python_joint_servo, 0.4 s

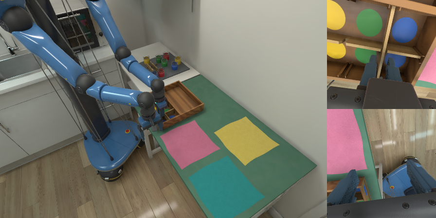R joints -7 35 60 0 -95 -143, 636 -151 161, 0 0 -100, -50 -87 0, 94. L joints -18 26 58 0 -83 77, 558 60 62, 0 0 -100, 86 -51 0, 22. Torso joints 774. Base. Camera 1019 -601 920, -39 58 -71, 87 49 -7
right.servo_j([-0.116, 0.617, 1.043, -0.001, -1.661, -2.503])
right.gripper.move(0.094)
left.servo_j([-0.314, 0.447, 1.013, -0.001, -1.457, 1.349])
left.gripper.move(0.022)
torso.move(0.774)
base.move(0.000, 0.000, 0.000)

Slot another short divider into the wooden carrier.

right.servo_j([-0.117, 0.617, 1.044, -0.002, -1.662, -2.503])
left.servo_j([-0.286, 0.373, 1.286, -0.002, -1.657, 1.265])
